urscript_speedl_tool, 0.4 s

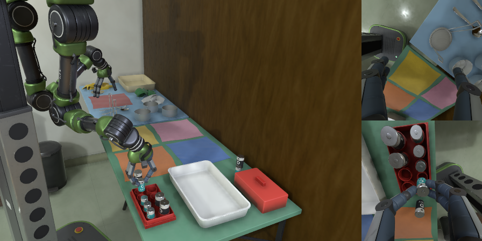R -129 620 855, 0 100 0, -92 0 -40, 16, tips 0 -17 144, 12 16 146, -12 17 146. L -413 497 1521, 0 100 0, 52 0 85, 126, tips 0 75 145, 12 -74 147, -12 -74 147. Base. Camera 1523, 1 40 92, 100 -3 0

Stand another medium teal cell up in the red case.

speedl(in_tool([0.001, 0.000, 0.016, 0.00, 0.00, 0.00]), a=5) # right
rq_move(253) # right
set_thumb([0.000, 0.000, 0.000]) # right
set_index([0.000, 0.000, 0.000]) # right
set_middle([0.000, 0.000, 0.000]) # right
speedl(in_tool([-0.001, 0.000, 0.000, 0.00, 0.00, 0.00]), a=5) # left
rq_move(0) # left
set_thumb([0.000, 0.000, 0.000]) # left
set_index([0.000, 0.000, 0.000]) # left
set_middle([0.000, 0.000, 0.000]) # left
set_base([0.000, 0.000, 0.000])
